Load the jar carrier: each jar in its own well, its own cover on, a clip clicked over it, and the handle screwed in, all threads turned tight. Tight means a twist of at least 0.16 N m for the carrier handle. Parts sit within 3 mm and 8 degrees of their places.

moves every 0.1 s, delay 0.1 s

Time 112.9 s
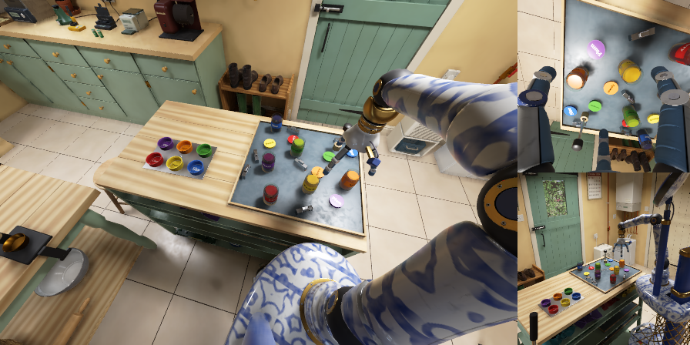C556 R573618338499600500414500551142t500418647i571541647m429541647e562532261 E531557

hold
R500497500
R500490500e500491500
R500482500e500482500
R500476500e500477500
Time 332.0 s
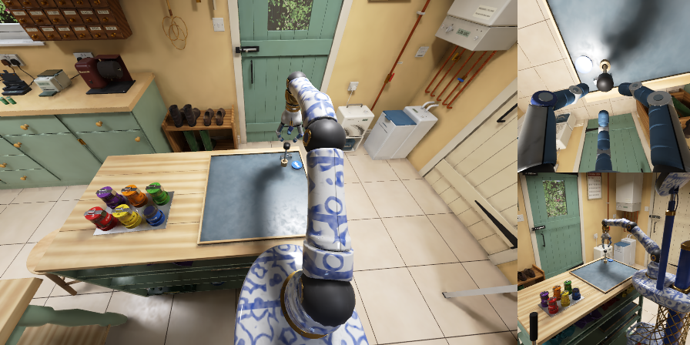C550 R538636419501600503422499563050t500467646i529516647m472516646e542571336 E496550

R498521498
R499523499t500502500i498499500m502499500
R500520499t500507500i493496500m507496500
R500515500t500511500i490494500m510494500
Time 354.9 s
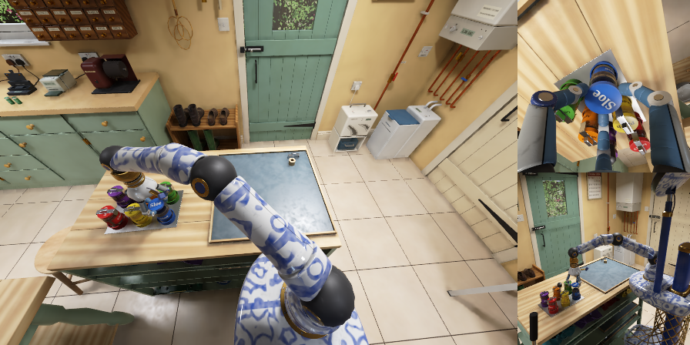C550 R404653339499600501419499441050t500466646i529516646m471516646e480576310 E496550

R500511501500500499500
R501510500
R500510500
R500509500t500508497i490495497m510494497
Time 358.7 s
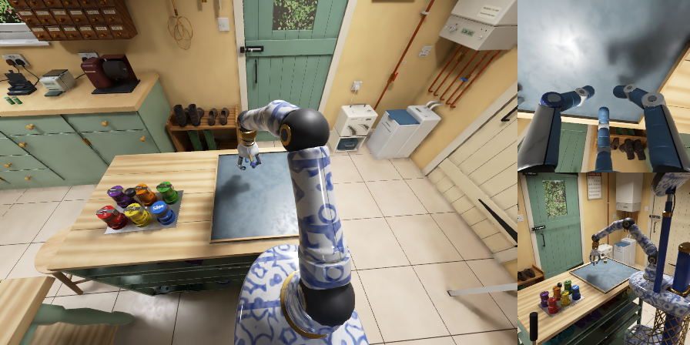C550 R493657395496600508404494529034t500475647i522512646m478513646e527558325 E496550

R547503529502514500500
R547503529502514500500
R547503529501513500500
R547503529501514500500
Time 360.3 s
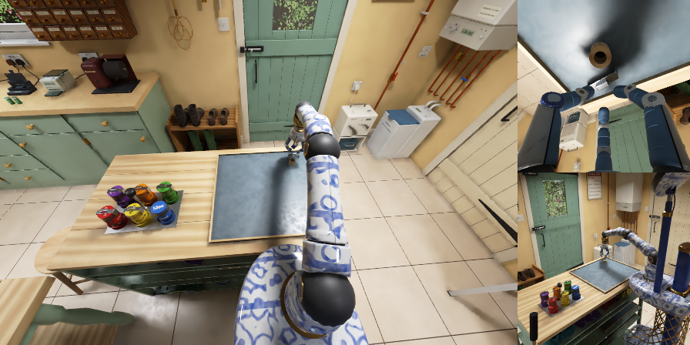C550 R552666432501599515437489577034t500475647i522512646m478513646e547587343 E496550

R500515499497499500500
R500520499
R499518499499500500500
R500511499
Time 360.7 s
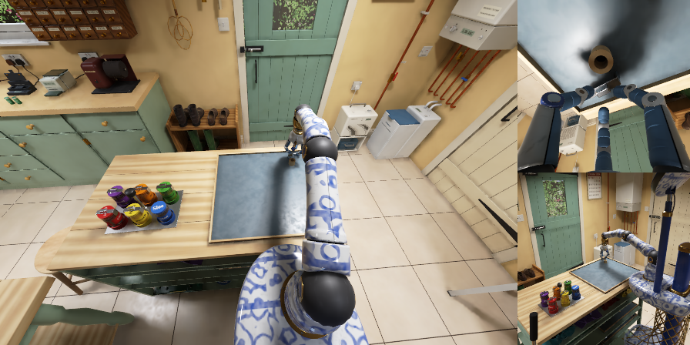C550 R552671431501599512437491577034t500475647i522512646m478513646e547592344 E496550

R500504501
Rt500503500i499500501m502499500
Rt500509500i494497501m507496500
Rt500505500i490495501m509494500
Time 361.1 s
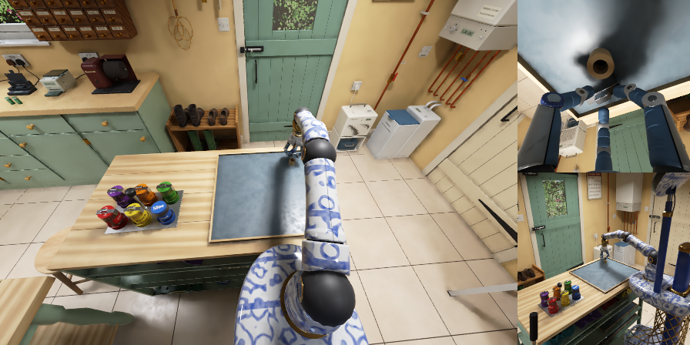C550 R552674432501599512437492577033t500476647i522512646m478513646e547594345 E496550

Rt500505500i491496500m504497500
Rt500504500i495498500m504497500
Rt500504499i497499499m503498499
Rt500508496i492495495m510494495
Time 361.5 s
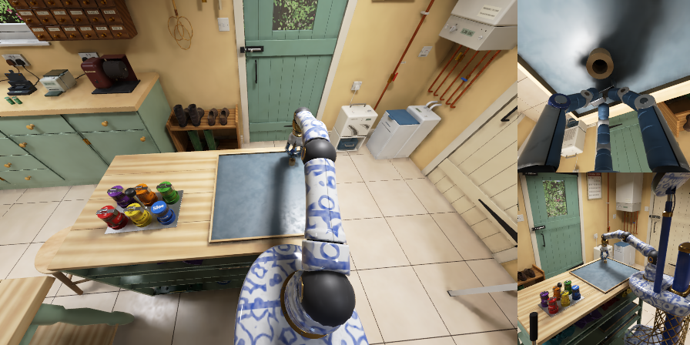C550 R551674432501599512437491577016t500484647i513508646m485508647e547594345 E496550

Rt500513494i485491491m517491491
Rt500514493i484490490m518489489
Rt500511495i490494494m514489491
Rt500508496i494497497m510491493
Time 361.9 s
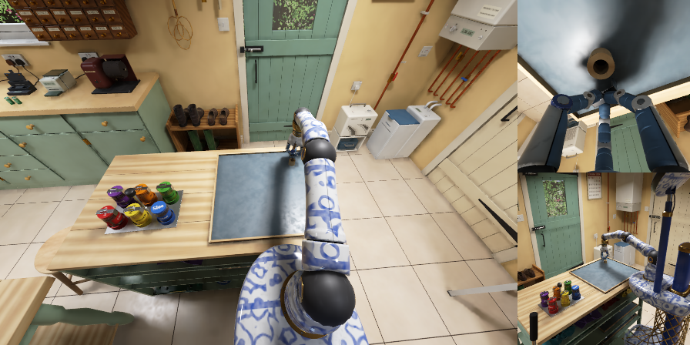C550 R552674432501599512437492577006t500488645i507504643m490508645e547594345 E496550

Ri495497497m509491494
Rt500507497i495498498
Ri496498498m508491495
hold
R500498499t500506497i497499498m506492495
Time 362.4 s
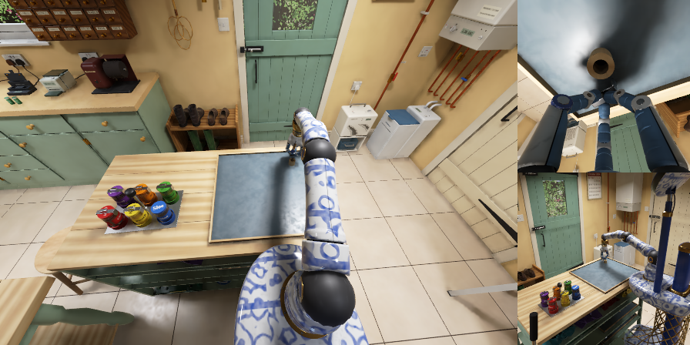C550 R552674432501599512437492577007t500487646i507504644m489507646e547594345 E496550

R500488499t500505498i498499499m506492496
R498477498m505493496
R489469493i498500499
R478468486
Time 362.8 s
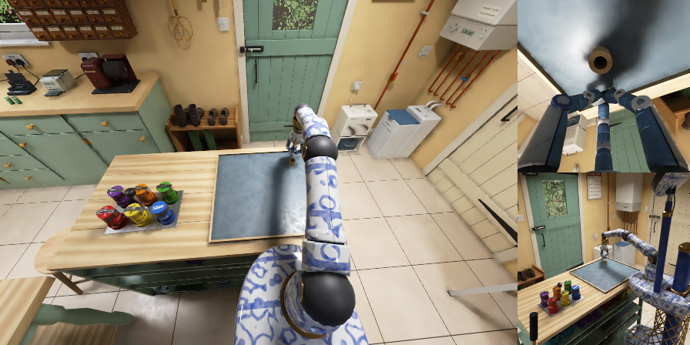C550 R551668431501599512437491577008t500486646i508504644m488507646e547590344 E496550

R467471479
R459478474t500505498i499500500m504494497
R455485472t500506497i498499499m505493496
R453490471500501501500m506492496
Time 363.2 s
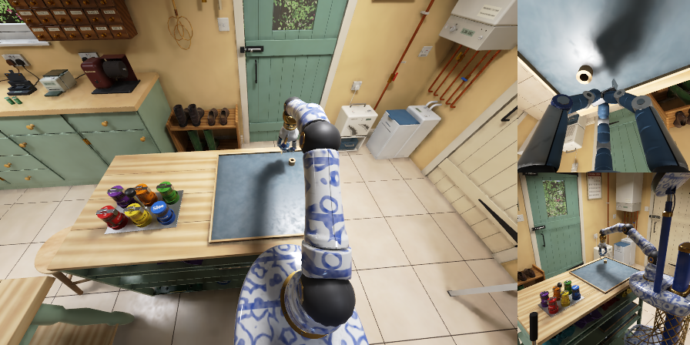C550 R536657422502599512437491577008t500486646i508505644m488507646e541573337 E496550

R453493471t500507497i496498498m507492496
R453494470
R453494470t500505498i500500499m505494497
R454494471t500504498i501501500m504494497
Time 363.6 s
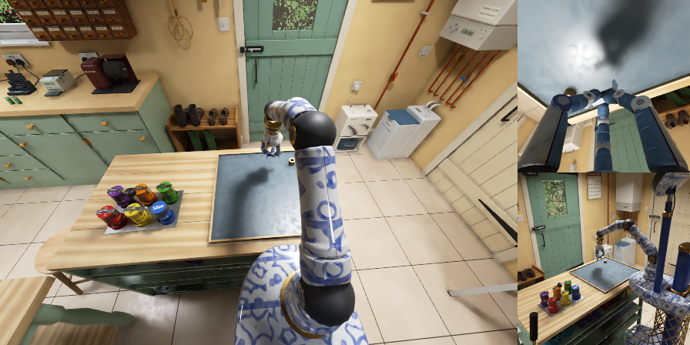C550 R516654409501599513438491578008t500486646i507504643m488506646e532561329 E496550

R454495471i502501501m503495498
R453495471500501500500m504495498
R453495471t500504498m503497498
R453494471
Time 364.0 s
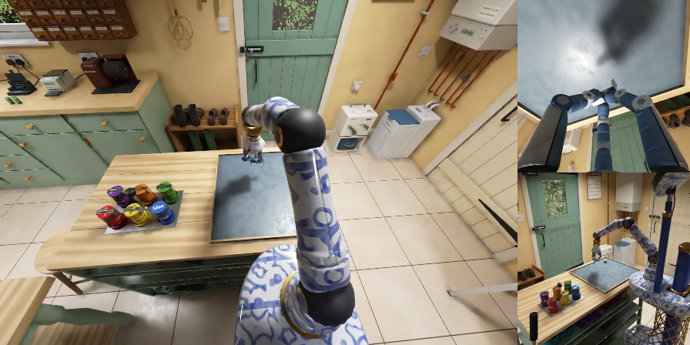C550 R496652397502599513438491578010t500486646i509505644m488507646e523555321 E496550

R454494471t500503498
R454495471
R453495471t500504498i500499500m504496498
R453494470t500505498i498499499m505495497
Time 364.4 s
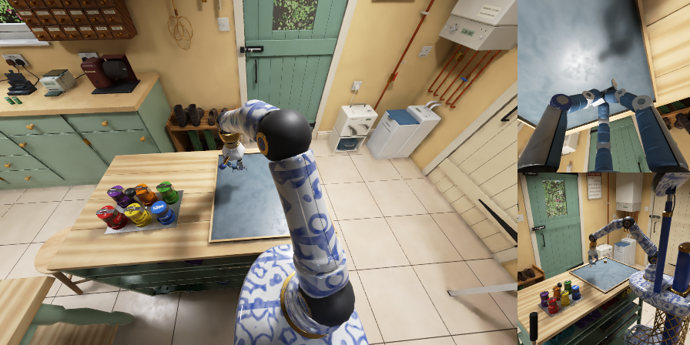C550 R476650384502599513438491578010t500486646i509505644m488507646e514552315 E496550

R453494470500501501500t500506498i497498499m506494497
R453495471
R453495471i498499499m506493497
R453495471t500506497i497499498m506493496
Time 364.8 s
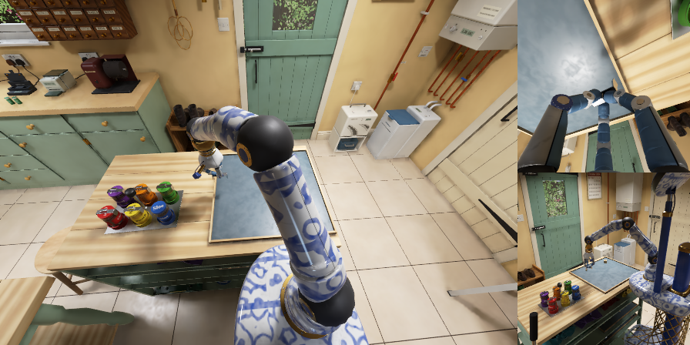C550 R456648372502599513439490579008t500486646i508504644m488507646e506551309 E496550

R453494470t500505497i498499498m505493496
R454495471t500504498i501500500m504494497
R454495471500501500500t500503499i501501501m503495498
R453495471t500506498i499499500m505494497
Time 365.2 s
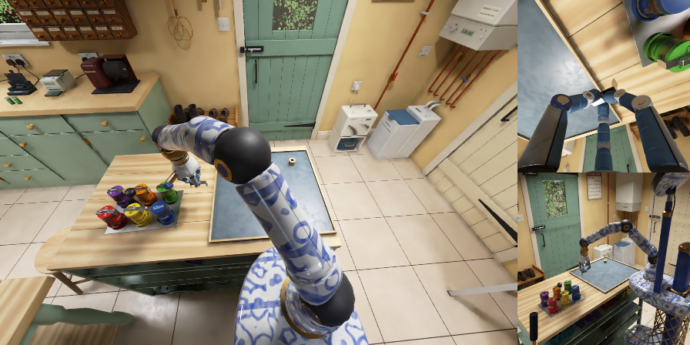C550 R436646359502599513439491579009t500486646i508504644m488506646e497554305 E496550

R453496470t500505497i499499499m504495497
R453497470500500501500t500504498i501500500m503496498
R455499472t500503499i502501501m502497499
R458502474t500505498i499500499m504495497
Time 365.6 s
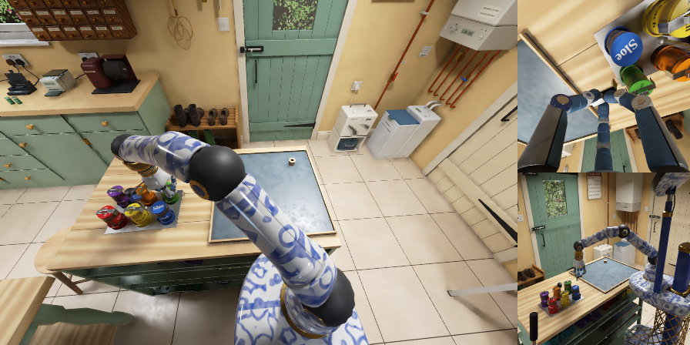C550 R416644346502599513440491579009t500486646i509505644m488507646e486560301 E496550

R468506480
R480509487t500504498i499500500m503496498
R491507495
Rt500505498i499499500m505495498
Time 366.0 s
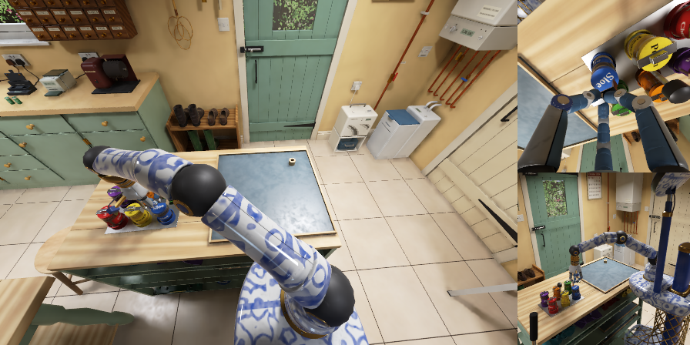C550 R404647339502599513440491579009t500486646i508505644m488507646e476569298 E496550

Rt500504498i500499500m504496498
Ri501500500
R500499500501501500500
Ri499500499m504495497
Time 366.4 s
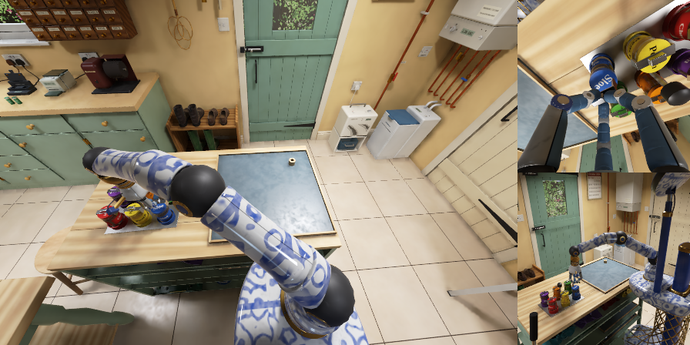C550 R404647339502599513440491579009t500486646i509505644m488507646e476570298 E496550

R498500500499500500500t500503499i501501500m502496498
R493501501497501500500
R492506501497501499500i500500501m503496498
R495512500t500504498i499499500
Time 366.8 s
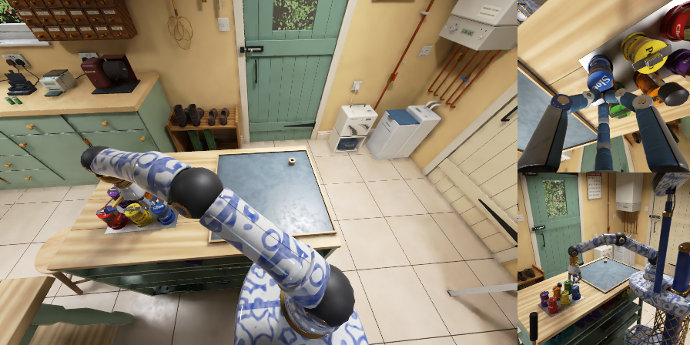C550 R402647339502599511441492581010t500486646i509505644m488507646e474572298 E496550

R499515500m504495498
R500515500m503496498
R500513500
R500511500t500503499i500501500
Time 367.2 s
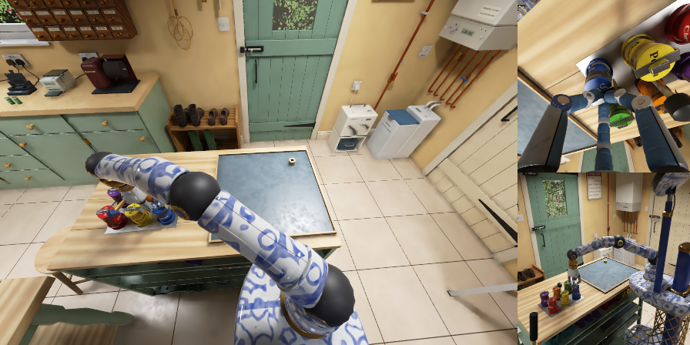C550 R401654339503599510441493581009t500486646i509505644m488507646e472576299 E496550

R501510500i501501500
R501509500
R500511500
R500514501t500504498i498498499m505494497
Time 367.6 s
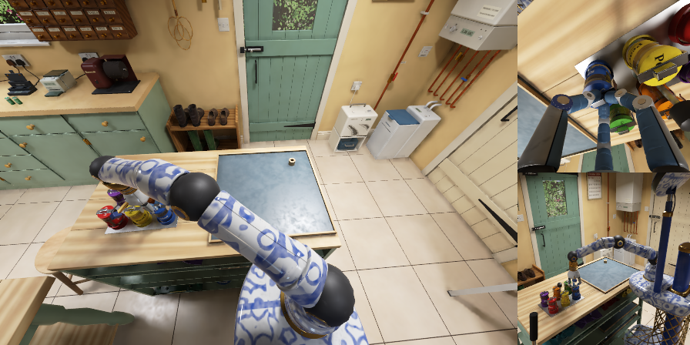C550 R401657339503599511441493581009t500487645i508506644m488508646e472577300 E496550

R500512501t500506497i494496497m510493494
R500507501t500509496i490493494m515490491
R500502501t500511495i489492493m517489489
R500498501500500500500t500512494i487491492m519487488
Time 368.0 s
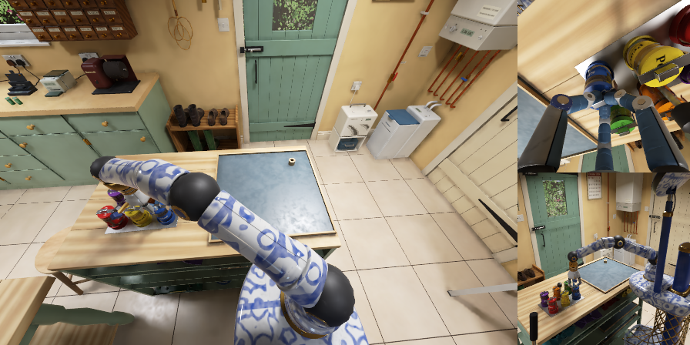C550 R401657339503599510441493581006t500489644i507505643m489508646e472577300 E496550

R500494501
R500491501t500511495i490494494m515489491
R500491500t500512494i489494493m516489490
R500494500t500511494i489495493m515489490
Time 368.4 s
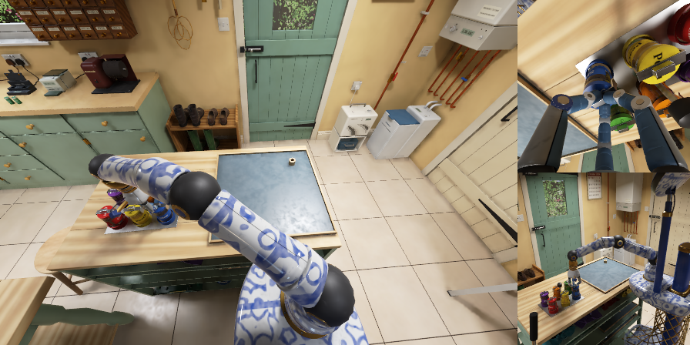C550 R402655339503599510441493581006t500488645i507504643m489508646e473576299 E496550

Rt500510495i491496494m513490491
Rt500508496i493497496m511491493
Ri494497497m510491494
R500501500t500507497i495498497m508492494
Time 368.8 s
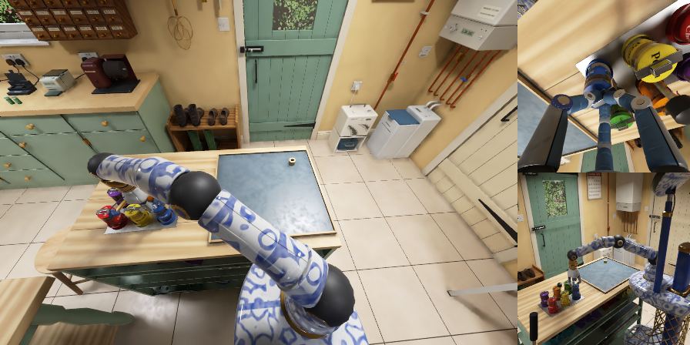C550 R402654339503599510441493581007t500488645i507504644m489508646e473576299 E496550

R500505500t500506497
R500506500t500503499i498499499m504496498
R500502500t500501500i500499500m501500500
R500498500t500499500i501500500m500501500
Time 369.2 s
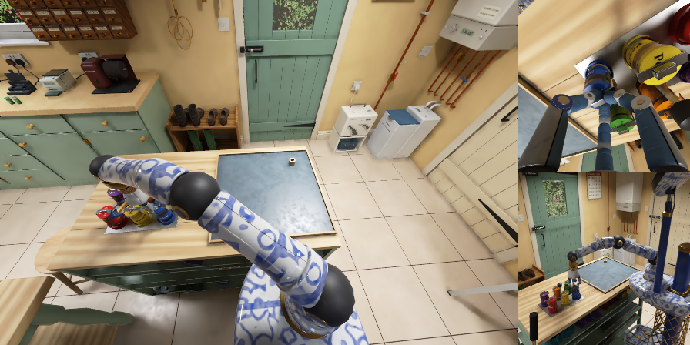C550 R402656339503599510441493581008t500487646i507505644m488508647e472577299 E496550

R500497500t500499499i501501499m499501499
Rt500498499i502502500m498501499
Rt500498499i503502500m497501500
Rt500492500i509505501m493503500
